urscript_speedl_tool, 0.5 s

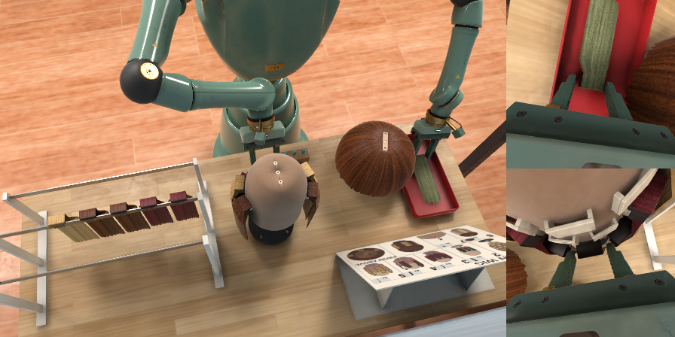R 39 1006 488, 11 84 -53, -98 0 -20, 51. L 548 1171 611, -12 87 -47, -96 -23 -19, 48. Base. Camera 1205, 0 90 43, 100 0 0

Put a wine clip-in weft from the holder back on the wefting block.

speedl(in_tool([0.000, 0.000, -0.045, 0.00, -0.01, 0.00]), a=5) # right
rq_move(144) # right
speedl(in_tool([0.001, 0.000, -0.001, 0.00, 0.00, 0.00]), a=5) # left
rq_move(143) # left
set_base([0.000, 0.000, 0.000])
